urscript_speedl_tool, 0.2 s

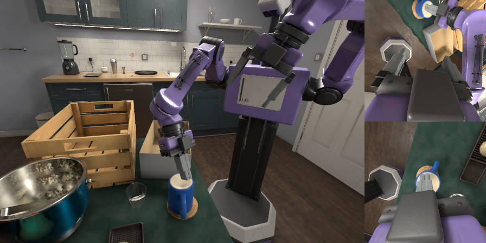R 20 333 385, 29 91 -31, -73 0 -68, 0. L 174 91 426, -38 90 20, -77 -43 47, 94. Camera 1225, 1 39 92, 100 -3 0

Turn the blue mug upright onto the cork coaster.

speedl(in_tool([-0.038, 0.007, -0.029, 0.00, 0.00, 0.00]), a=5) # right
rq_move(146) # right
speedl(in_tool([0.000, 0.000, 0.000, 0.00, 0.00, 0.00]), a=5) # left
rq_move(0) # left
